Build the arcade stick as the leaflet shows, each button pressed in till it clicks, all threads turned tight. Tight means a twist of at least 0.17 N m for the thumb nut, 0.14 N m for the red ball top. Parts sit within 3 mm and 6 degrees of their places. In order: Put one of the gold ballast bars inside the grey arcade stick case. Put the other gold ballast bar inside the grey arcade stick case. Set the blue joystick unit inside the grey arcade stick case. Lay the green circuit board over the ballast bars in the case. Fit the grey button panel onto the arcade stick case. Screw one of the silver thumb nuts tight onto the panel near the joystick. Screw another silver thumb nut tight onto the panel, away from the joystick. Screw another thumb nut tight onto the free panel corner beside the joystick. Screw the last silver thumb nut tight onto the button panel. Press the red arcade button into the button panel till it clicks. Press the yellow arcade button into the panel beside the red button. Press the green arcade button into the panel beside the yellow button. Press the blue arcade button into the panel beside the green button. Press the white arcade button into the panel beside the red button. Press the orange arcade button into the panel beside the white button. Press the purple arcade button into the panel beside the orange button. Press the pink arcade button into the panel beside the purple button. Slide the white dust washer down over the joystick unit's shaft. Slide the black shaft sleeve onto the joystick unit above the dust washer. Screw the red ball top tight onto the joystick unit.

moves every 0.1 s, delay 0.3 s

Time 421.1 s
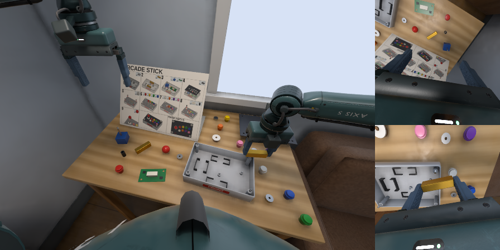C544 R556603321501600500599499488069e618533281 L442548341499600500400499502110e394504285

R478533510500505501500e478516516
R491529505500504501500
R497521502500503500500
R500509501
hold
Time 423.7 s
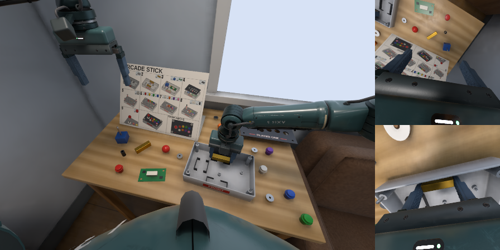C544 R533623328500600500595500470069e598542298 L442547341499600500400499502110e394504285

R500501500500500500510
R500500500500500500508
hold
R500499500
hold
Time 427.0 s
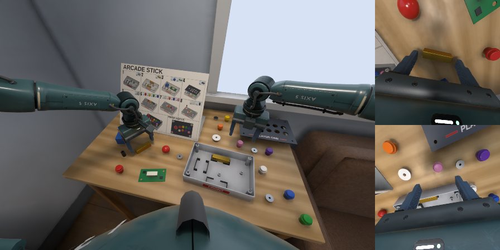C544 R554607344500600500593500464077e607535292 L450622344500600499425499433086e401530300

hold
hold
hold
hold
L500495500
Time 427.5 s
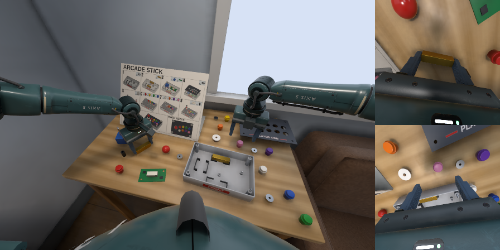C544 R554607344500600500593500464077e607535292 L450625344499600499425499433069e402533301

L501488499
L506476497500504500500
L512469493500508500500e501480498
L527469486500512500500e508480502
L541475477500515500500e515483506
L551483472500517500500
L555488469500518500500
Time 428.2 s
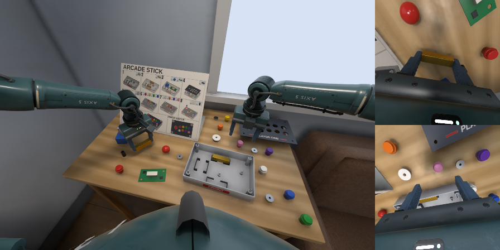C544 R554607344500600500593500464077e607535292 L452617343500600499422499437069e402528300

L556490468500521500500
L556489467500524500500
L556488468500527499500e541493512
L556490468500528499500
L557495470500525500500
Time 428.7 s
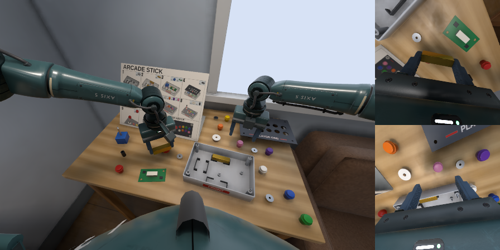C544 R554607344500600500593500464077e607535292 L477608329499600500406499465069e414522305

L558502472500521500500
L557510475500517500500
L552517478500514499500
L540526483500512499500
L526531489500510499500e532519498
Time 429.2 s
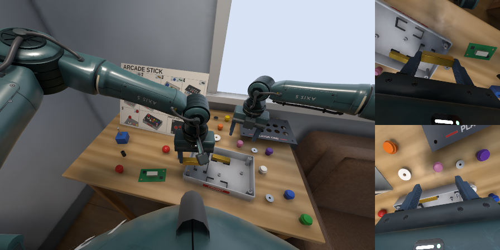C544 R554607344500600500593500464077e607535292 L507605314499600500400499509069e438522311

L513528495500506500500
L505520499500504500500
L500510500
hold
hold
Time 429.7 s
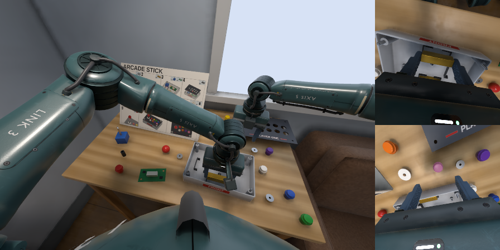C544 R554607344500600500593500464077e607535292 L525618306499600500404499529069e458530311

hold
hold
L500500501503500500500
L500500502506500500500
L500501501506500500500
L499501500505500500500
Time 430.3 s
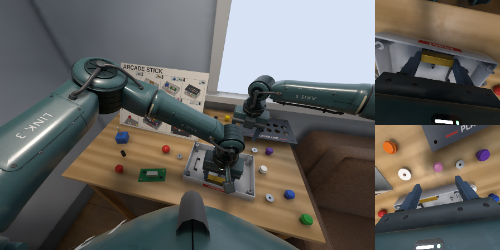C544 R554607344500600500593500464077e607535292 L525621306499600500405499531069e459532311

L499502500
L500502500
L501502499
L501501498
L501500498499500500500
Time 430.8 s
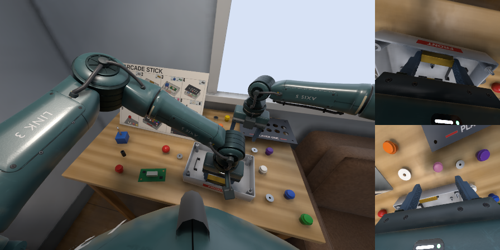C544 R554607344500600500593500464077e607535292 L525621306499600509405497531069e461530310

L501501498498500500500
L500502500496500500500
L500503501494500499500
L500504501495500500500
L500503501497500500500
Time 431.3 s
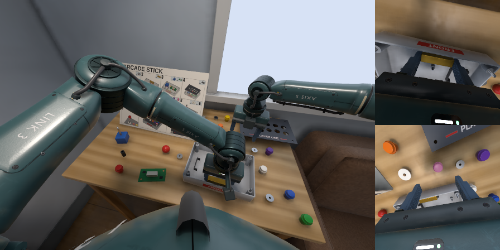C544 R554607344500600500593500464077e607535292 L526622306499600507405497531069e461531310

L500502500
L499501500
hold
hold
L499501500500500500510
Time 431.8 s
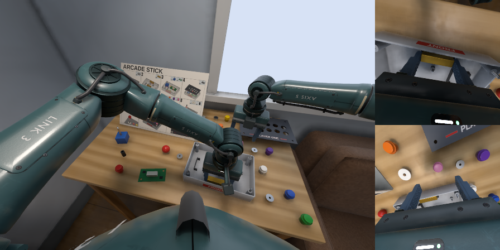C544 R554607344500600500593500464077e607535292 L526624306499600500405499531069e460534311

L499500500500500500508
hold
hold
hold
L501488500
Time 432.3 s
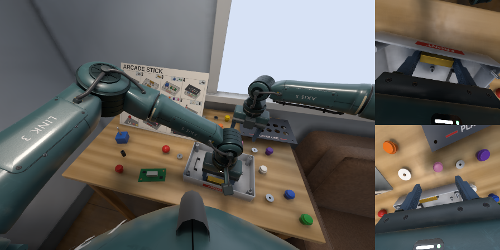C544 R554607344500600500593500464077e607535292 L525624306499600501405499531077e460534311

L499476501
L493470504500499500500
L485472509500498500500
L472474518500497500500
L459477526
L451482529499498500500
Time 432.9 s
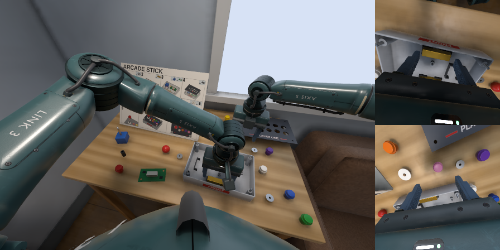C544 R554607344500600500593500464077e607535292 L524616307499600501405499530077e457530311

L448486531500498500489e452489496
L447488530e452488492
L447489527
L445491526
L445493525
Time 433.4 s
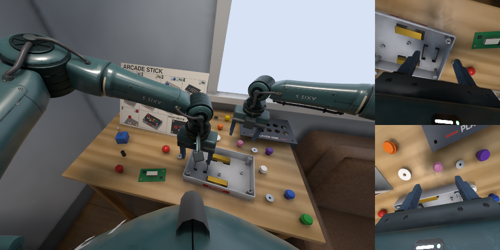C544 R554607344500600500593500464077e607535292 L504605319500600500404500526072e435522311

L444495524
L444495523500499501500
L442496524500497501500e465500481
L444497525500495500500e471500482
L445498527500493500500
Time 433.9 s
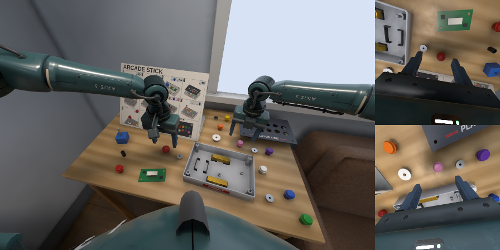C544 R554607344500600500593500464077e607535292 L476601332500600500403500526066e411521304

L445499527500490501500
L446499528500488501500
L448501527500488500500
L455504524500489500500
L462507520500490501500
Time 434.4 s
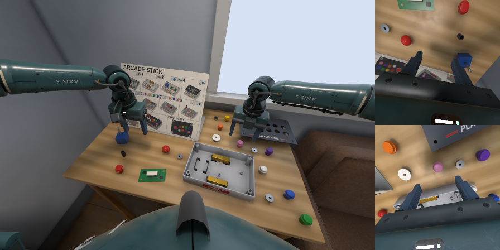C544 R554607344500600500593500464077e607535292 L446600345500600499401500516066e396523295

L476510514500493501500
L487510507501495500500
L495507503
Le501498501
hold
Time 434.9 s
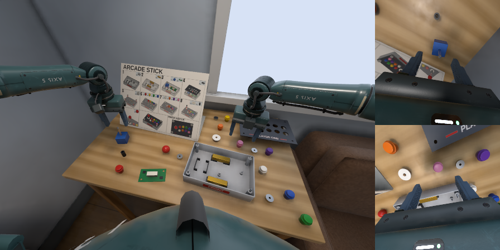C544 R554607344500600500593500464077e607535292 L426601355499600499400499499066e392527292

hold
L501508500
L500517500
L500526499
L500529500
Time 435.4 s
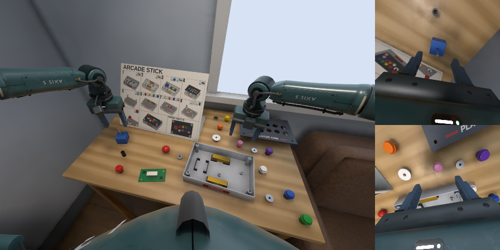C544 R554607344500600500593500464077e607535292 L424604356500600500400499496066e392527293

L501530500
L501527501
L501522500
L500516500500500500471
L500509500
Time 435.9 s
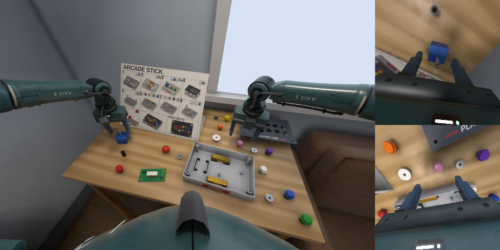C544 R554607344500600500593500464077e607535292 L424616356499600499400499496066e393533294

L500504500
hold
hold
hold
hold
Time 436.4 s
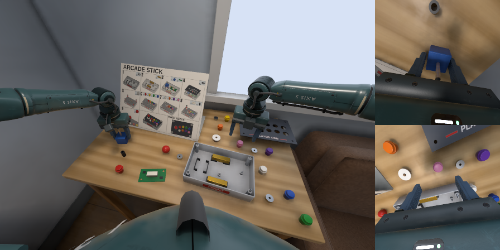C544 R554607344500600500593500464077e607535292 L424624356499600499400499496046e394536296

L500500500500500500492
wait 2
L500494500
L501488500
L510483499500502500500
L521482496500504500500e505486503
L538482494500505500500
L551484491500505500500
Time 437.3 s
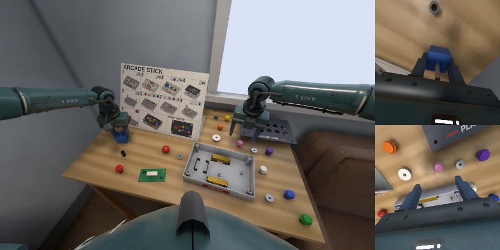C544 R554607344500600500593500464077e607535292 L424621356499600499400499496043e394535295

L558486487499505500500
L559486484500504500500
L558487479500502500500
L556488475e525488512
L555488472
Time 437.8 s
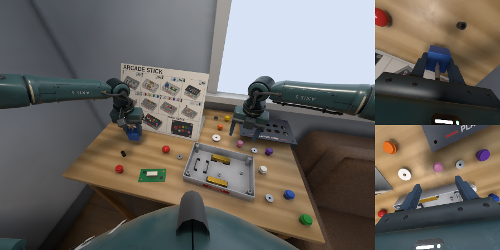C544 R554608344500600500593500464077e607535292 L441614353499600500400499503043e401530300

L554488469
L554489468500501500500
L554492470500504500500
L557495473499508500500e542495511
L557498476499511500500
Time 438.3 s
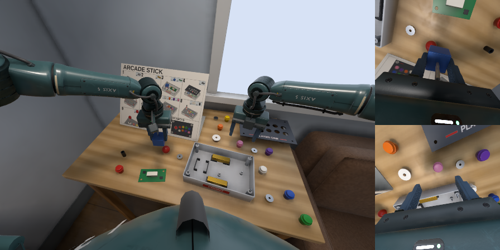C544 R554608344500600500593500464077e607535292 L471608342499600500400499506043e413524306

L555504479500512499500
L548513482500512499500
L534524488500509499500
L523529492500507500500
L511526497500504500500
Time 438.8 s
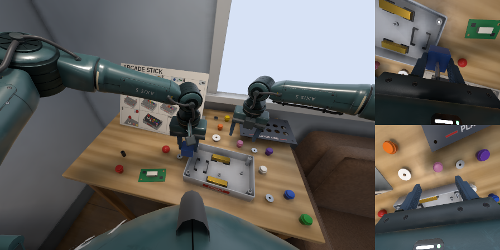C544 R554607344500600500593500464077e607535292 L499604328498600500402498518043e435523311

L504519499
L500510500
hold
L499502500500501500500
hold
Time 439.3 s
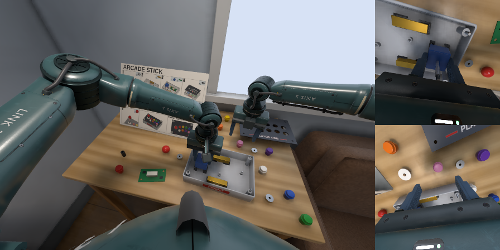C544 R554607344500600500593500464077e607535292 L513617323499600500405499530043e446532312

hold
L500501500
L499500500501500502500
L499499500502500503500
L499500500502500503500
L500502500
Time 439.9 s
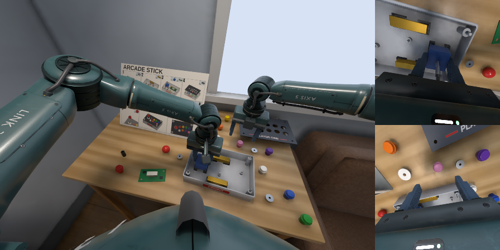C544 R554607344500600500593500464077e607535292 L513618323499600501405499531043e446532313

hold
L500501499
hold
L501501498499500500500
L500502500497500499500
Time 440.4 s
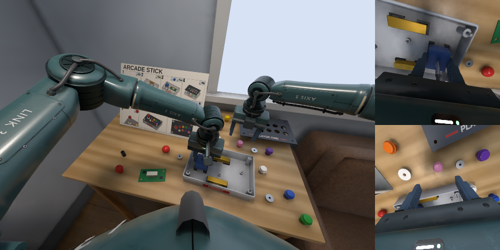C544 R554607344500600500593500464077e607535292 L513618323496600503405495531043e448531312

L500503500496500498500
L499504501
L500504500
L500504500
L500504500
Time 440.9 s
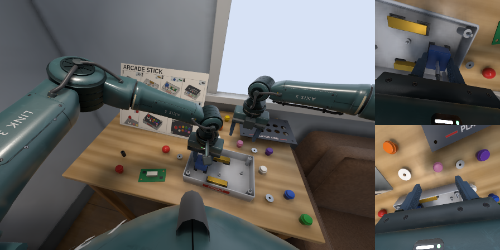C544 R554607344500600500593500464077e607535292 L513619323497600499405497531043e448533312

L500504501499500499500
L500504501
hold
hold
L500502500500500500511
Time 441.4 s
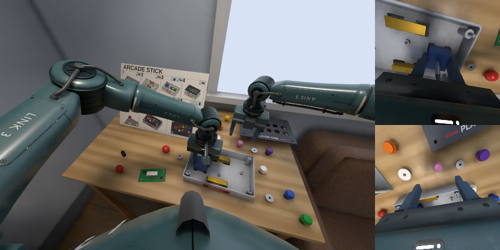C544 R554607344500600500593500464077e607535292 L513621323498600499405498531043e447534313

L500501500
hold
hold
hold
hold
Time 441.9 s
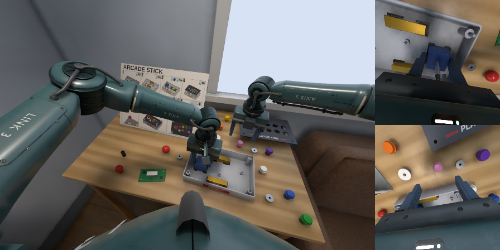C544 R554607344500600500593500464077e607535292 L513621323498600498405499531049e447534313

hold
L500485500
L500469500e497480499
L500454501e494470497
L498452500500499500500
L489463503500492500500
L478478507500485500500
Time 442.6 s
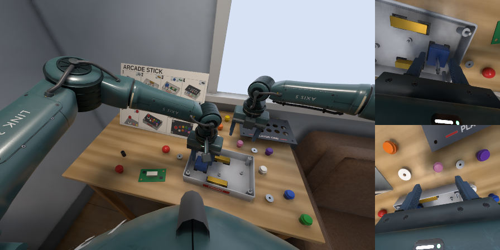C544 R554608344500600500593500464077e607535292 L513615323498600498405499531054e446531312

L462492513500479501500
R499500500500498500500 L448498516500476501500
R493496499500492500500 L439502518500474500500
R484493497500484500500 L437504519500474500500e451497487
R467496494500476500500 L437505519501473501500e453497484
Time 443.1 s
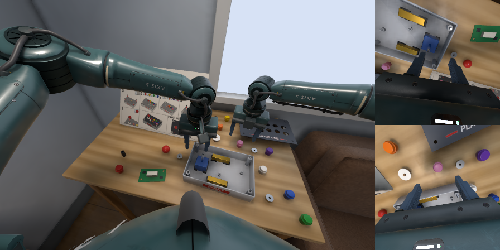C544 R554607344500600500593500464077e607535292 L507600325499600499402499517054e436520311

R452503490500472499460 L438505518501472501500e456499482
R441508486500469499460 L437506518501471500500e458502480
R438509483500468500460 L437507519500472500500e461504479
R438507480500467501463 L438507520500474501500e467504480
R439505477500465501500 L439507520500475501500
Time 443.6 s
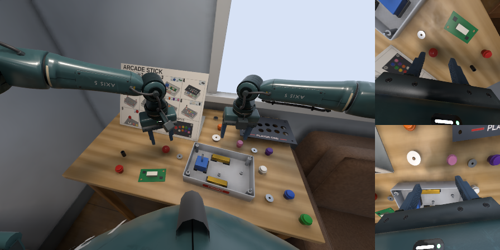C544 R542606341500600500600500495077e601535297 L472601335499600499406498465054e411519303

R440504472500463500500 L445508518501477500500
R441503471500463500500 L454509514501480500500
R441503472500464500500 L470508510500484501500
R441506474500464500500 L483506506500487501500
R440509476500464500500 L493504503500492500500
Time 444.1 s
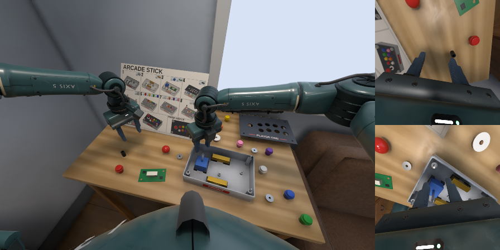C544 R510610330500600500584500554033e580537306 L441605344499600499432499426054e394522293

R440512478500465501500
R447513483500467501500
R457515487500470501500
R472513492500476500500 L500500500
R486511496500484500500
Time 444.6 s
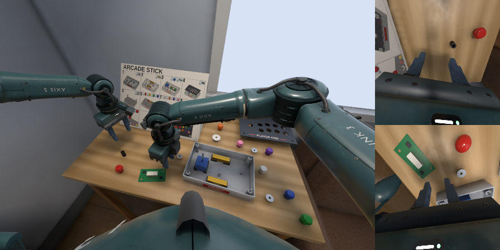C544 R479613316501600500535500594032e553541310 L432608347499600499448499415054e391525291

R495506499500492500500
R499502500500497501500
hold
hold
R499508500
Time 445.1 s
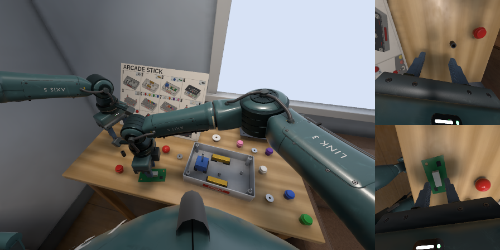C544 R466619312501600500498500600032e539546307 L432608347499600499448499415054e391525291

R499515500
R499518499
R500515500500500500479
R500510500
hold
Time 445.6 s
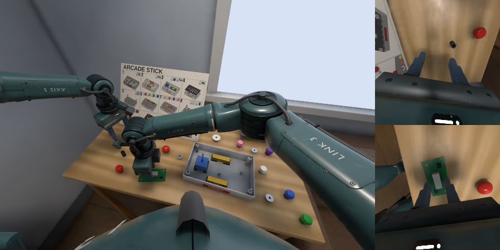C544 R466622312500600500497500600032e539547307 L432608347499600499448499415054e391525291

hold
hold
hold
hold
R500494500
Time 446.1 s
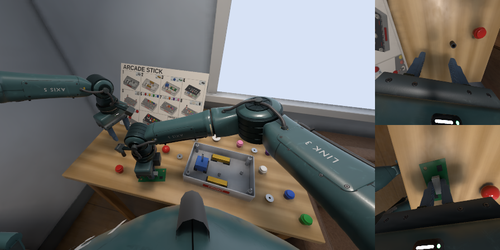C544 R466626312500600500497500600015e538550306 L432608347499600499448499415054e391525291

R501487500
R502473500500501500500
R506462500
R517455500500502500500
R529456500
R544465500499502500500e545474505
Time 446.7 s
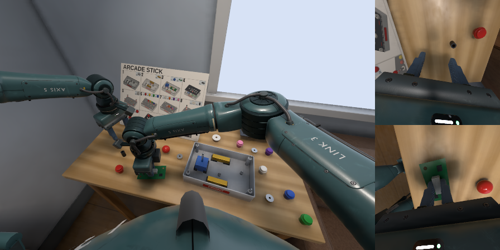C544 R466619312500600500498500600015e540547307 L432608347499600499448499415054e391525291

R555476500499502499500
R563483502500503499500
R566486503500504500500
R568491504499505500500
R567496504499506499500
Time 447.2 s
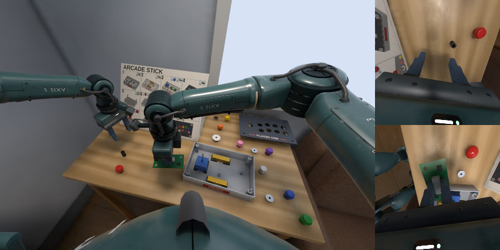C544 R487601312500600500502500600015e559534310 L432608347499600499448499415054e391525291

R568503502499509499500
R565511499500512499500
R558522497500513499500
R547531497500511499500e537510475
R532539498500508500500
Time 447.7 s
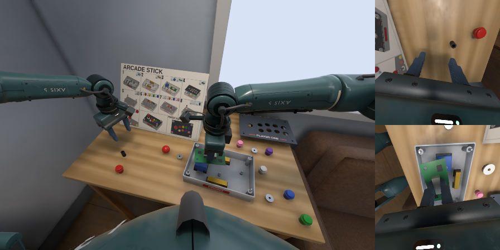C544 R518598314500600500511500599015e592531301 L432608347499600499448499415054e391525291

R519541499500505500500
R509534499500503500500
R503522500500502500500
R501511500
hold
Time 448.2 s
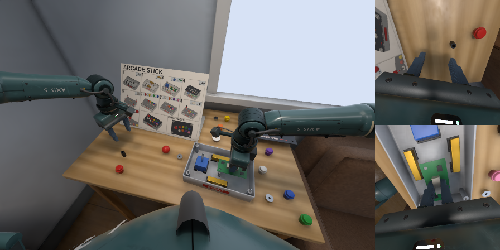C544 R539614313500600500528500596015e609538291 L432608347499600499448499415054e391525292

R499500500
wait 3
R500500500
R500501500
R500502500
R500504500
R500506500
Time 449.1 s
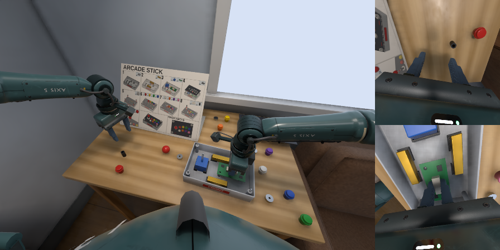C544 R540620313500600500530500595015e608541290 L432608347499600499448499415054e391525292

R500506500
R500506500
R500506500
R500505500
hold
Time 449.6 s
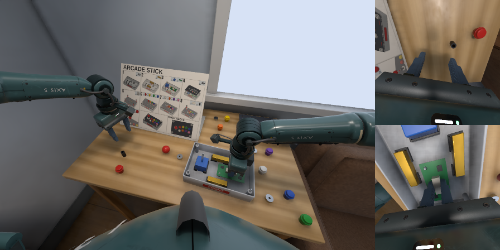C544 R540623313500600500530500595015e608543291 L432608347499600499448499415054e391525292

hold
R500500500
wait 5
R500500500500500500511
hold
hold
hold
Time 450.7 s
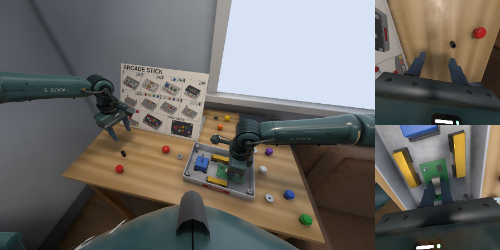C544 R540624313500600500530500595015e608543291 L432608347499600499448499415054e391525292

hold
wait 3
R500490500
R501479501500499500500
R506472505500495500500
R513471510500491500500
